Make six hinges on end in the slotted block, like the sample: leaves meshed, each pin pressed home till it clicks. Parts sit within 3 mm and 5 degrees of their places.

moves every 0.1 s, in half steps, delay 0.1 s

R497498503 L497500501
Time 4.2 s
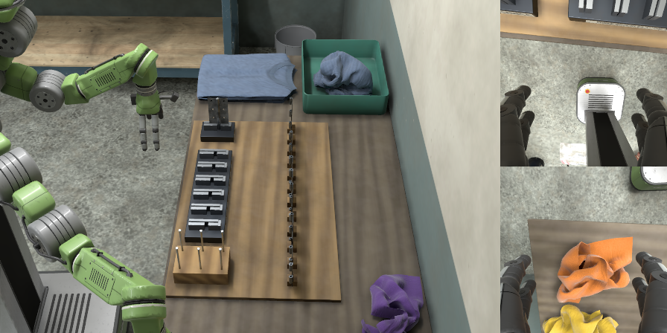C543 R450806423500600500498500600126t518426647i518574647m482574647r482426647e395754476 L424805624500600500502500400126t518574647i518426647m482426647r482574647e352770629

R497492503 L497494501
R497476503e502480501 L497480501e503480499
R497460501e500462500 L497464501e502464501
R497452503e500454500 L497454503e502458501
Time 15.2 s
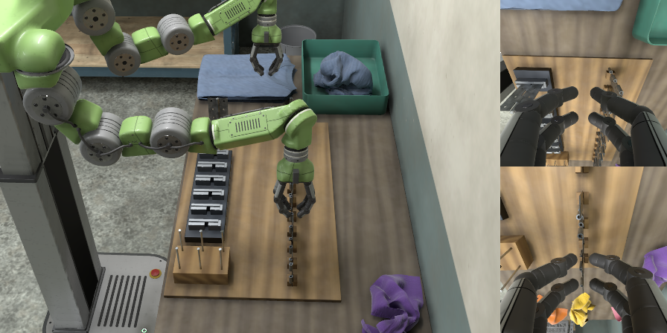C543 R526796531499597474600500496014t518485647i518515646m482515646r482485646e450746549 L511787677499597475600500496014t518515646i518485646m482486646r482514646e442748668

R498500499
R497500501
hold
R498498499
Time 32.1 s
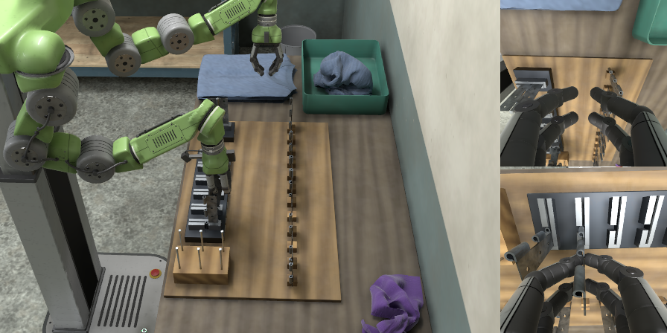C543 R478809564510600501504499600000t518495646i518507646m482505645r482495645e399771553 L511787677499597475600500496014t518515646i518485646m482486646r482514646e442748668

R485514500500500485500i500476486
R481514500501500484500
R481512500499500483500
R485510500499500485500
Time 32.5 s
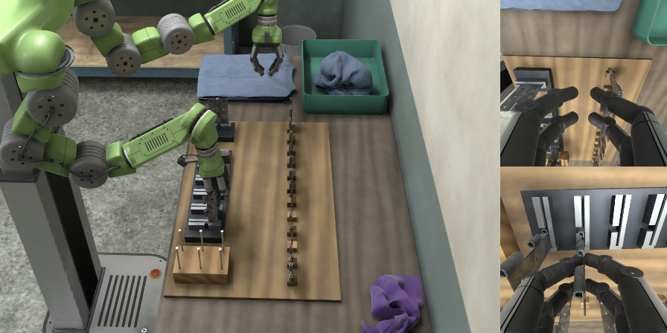C543 R477811564518598501504499600000t518495646i518507646m482505645r482495645e393775552 L511787677499597475600500496014t518515646i518485646m482486646r482514646e442748668

R492508498e484522497 Le502498501
R496504499
hold
hold
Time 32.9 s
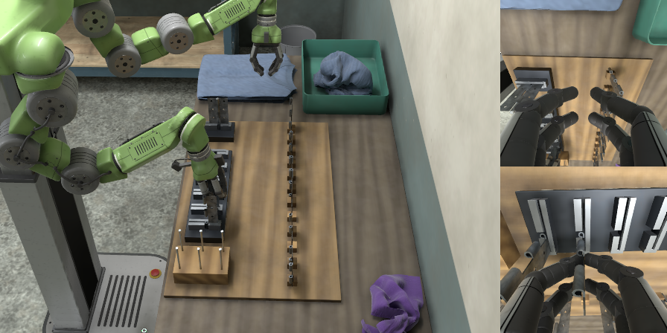C543 R475813564525597500504499600000t518495646i518507646m482505645r482495645e388779552 L511787677499597475600500496014t518515646i518485646m482486646r482514646e442748668

hold
hold
Rt500513494i500482490m500483491r500517491
R499500497t500504498i500493497m500494497r500506497
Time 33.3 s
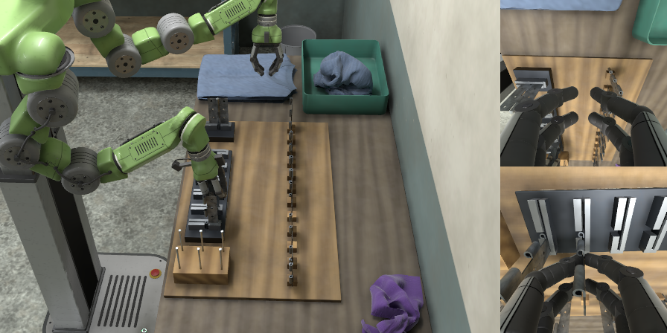C543 R475813564525597500504499600000t518495646i518507646m482505645r482495645e388779552 L511787677499597475600500496014t518515646i518485646m482486646r482514646e442748668

Rt500499500i500501500m500501500r500499500
Rt500499500i500501500m500501500r500499500
Rt500498500i500501500m500501500r500499500
Rt500498500i500502500m500502500r500498500
Rt500494500i500505500m500505500r500495500
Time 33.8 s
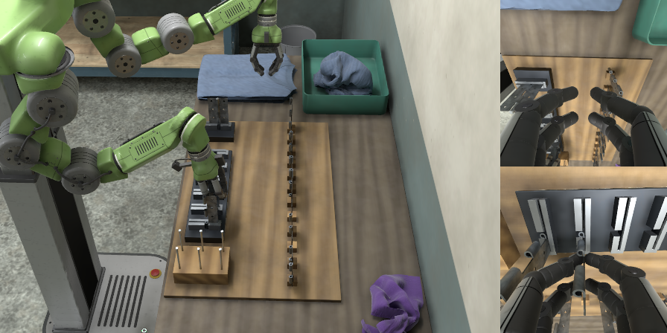C543 R475813564525597500504499600001t518492647i518509647m482508646r482493646e388779552 L511787677499597475600500496014t518515646i518485646m482486646r482514646e442748668

Rt500493500i500506500m500506500r500494500
Ri500504500r500494501
Rm500503501
R498494499
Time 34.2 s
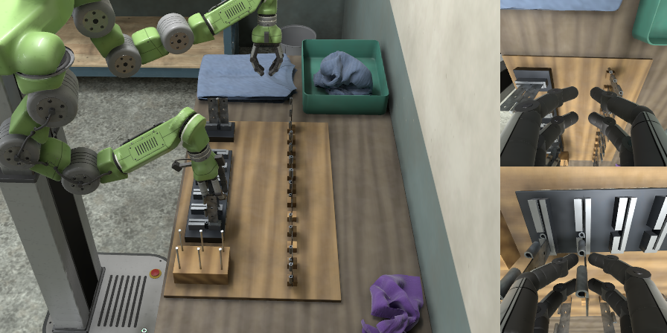C543 R475814564525597500504499600013t518485647i518515647m482513646r482487646e388779552 L511787677499597475600500496014t518515646i518485646m482486646r482514646e442748668

R498474499m500501500r500499500
R498450499m500501500
R496430499
R500422500500502500500
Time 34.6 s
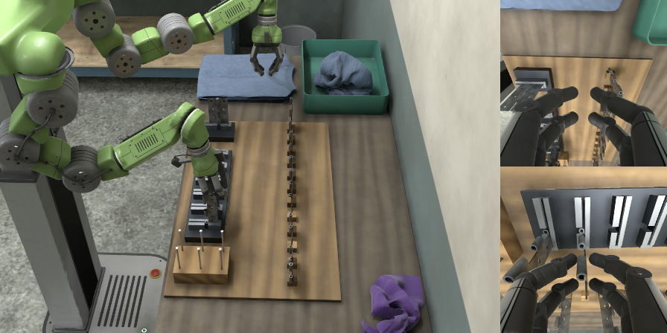C543 R475808564525597500504499600014t518485647i518515647m482514647r482485647e389777552 L511787677499597475600500496014t518515646i518485646m482486646r482514646e442748668

R516428503500514500500e539466508
R534444507500530500500e557474512
R552470508500546500500e568482517
R563494512500556500500e573484521
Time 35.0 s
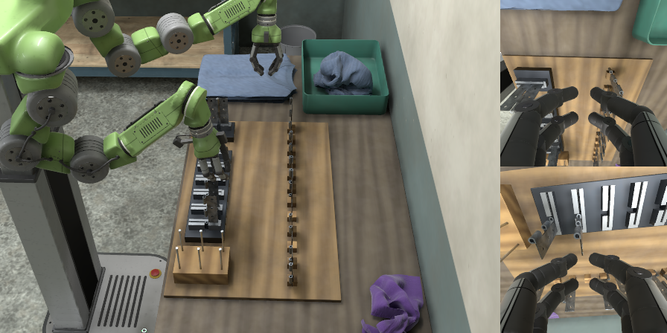C543 R480792565525597496519499598014t518485647i518515647m482515647r482485647e401769554 L511787677499597475600500496014t518515646i518485646m482486646r482514646e442748668

R567504513500558500500e574482524
R567504513500558500500e570472524 Le502502501
R565504512499560497500
R565504512499560497500
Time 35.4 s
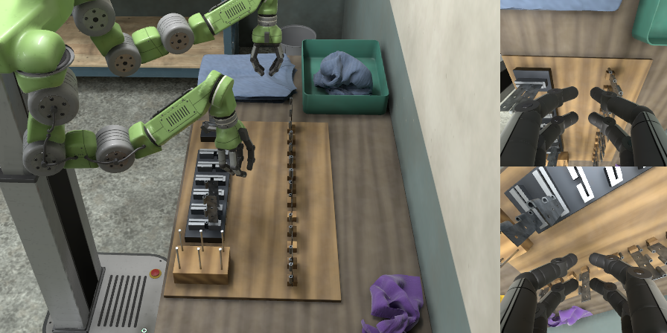C543 R495793568519597486559500581014t518485647i518515647m482515647r482485647e416762560 L511787677499597475600500496014t518515646i518485646m482486646r482514646e442748668

R567506513501560498500
R569504514501560498500
R570504512499560497500
R568504511499560496500
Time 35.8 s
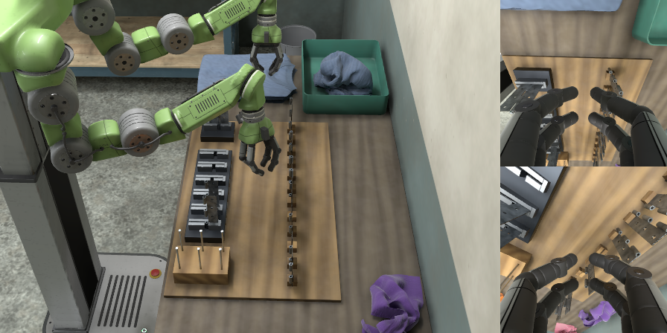C543 R508794571512597478586501552014t518485647i518515647m482515647r482485647e429755564 L511787677499597475600500496014t518515646i518485646m482486646r482514646e442748668

R568506511499558496500e586454521
R564506510501556498500e584450519
R551504506501546498500e571460514 Le504498501
R535500503501532496500
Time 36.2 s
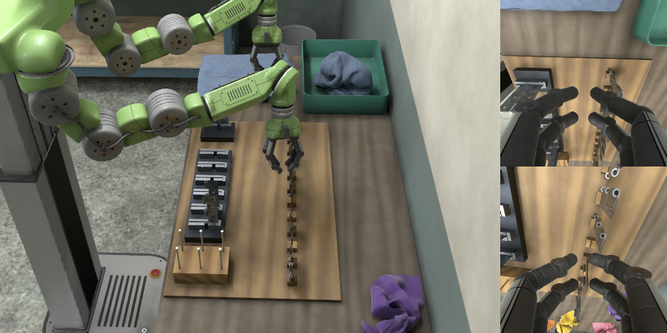C543 R523796573501597474599501510014t518485647i518515647m482515647r482485647e447744569 L511787677499597475600500496014t518515646i518485646m482486646r482514646e442748668

R516500501501516496500
hold
hold
hold
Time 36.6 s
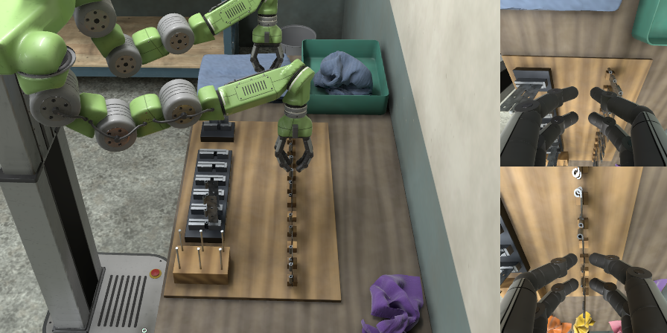C543 R528796574499597474600500495014t518485647i518515647m482515647r482485647e453740570 L511787677499597475600500496014t518515646i518485646m482486646r482514646e441748668

R499530497
R499560497500498500500
R497580497
R497586497
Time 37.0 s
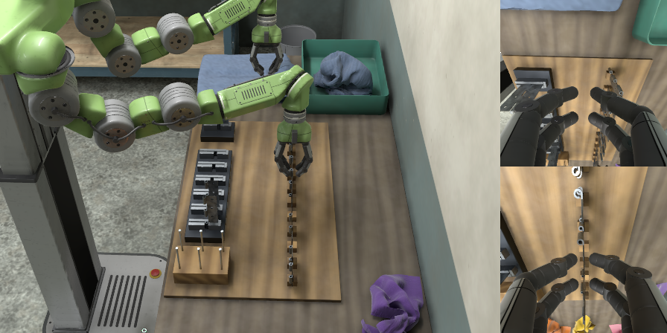C543 R528804574499597474600500496014t518485647i518515647m482515647r482485647e453745570 L511787677499597475600500496014t518515646i518485646m482486646r482514646e442748668

R497576497
R497554497
R496526499
R496506499
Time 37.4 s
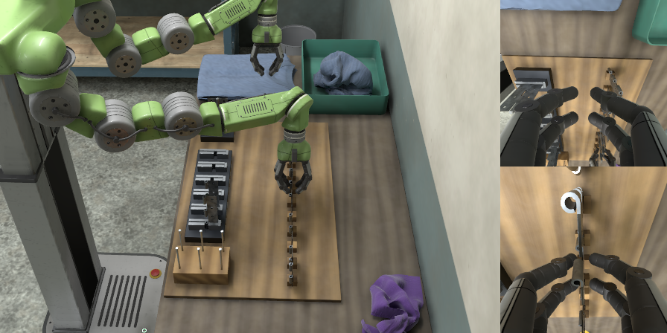C543 R528819574499597474600500496014t518485647i518515647m482515647r482485647e454750570 L511787677499597475600500496014t518515646i518485646m482486646r482514646e442748668

R496498499
hold
Rt500503500i500497500m500497500r500503500
Rt500505500i500495500m500495500r500505500
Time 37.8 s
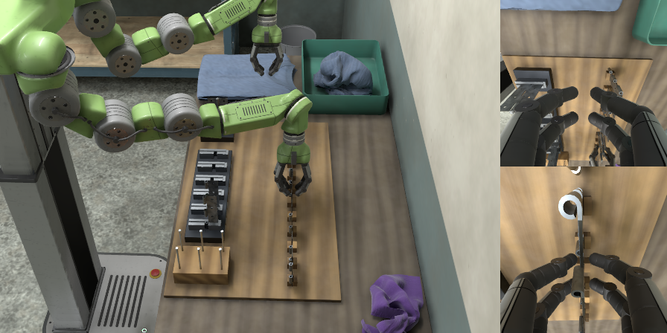C543 R528819574499597474600500496014t518485647i518515647m482515647r482485647e454750570 L511787677499597475600500496014t518515646i518485646m482486646r482514646e442748668

Rt500505500i500495500m500495500r500505500
Rt500505500i500494500m500495500r500505500
Rt500505500i500494500m500495500r500505500
Rt500505500i500494500m500495500r500505500
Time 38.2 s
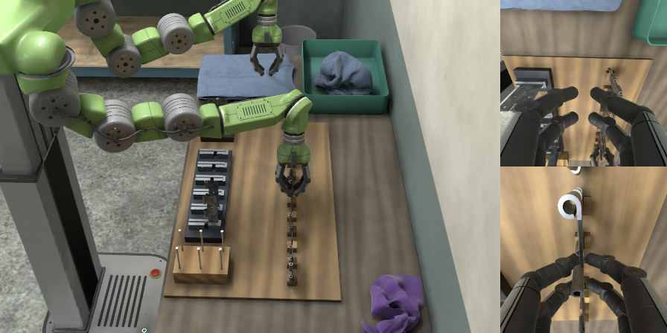C543 R528819574499597474600500496003t518491647i518510647m482510647r482490647e454750570 L511787677499597475600500496014t518515646i518485646m482486646r482514646e442748668

Rt500503498i500494497m500495497r500505497
Rt500509495i500485492m500487493r500513493
R497494497t500515491i500477486m500479487r500521487
R497472497t500516491i500477487m500478488r500522488e502496501
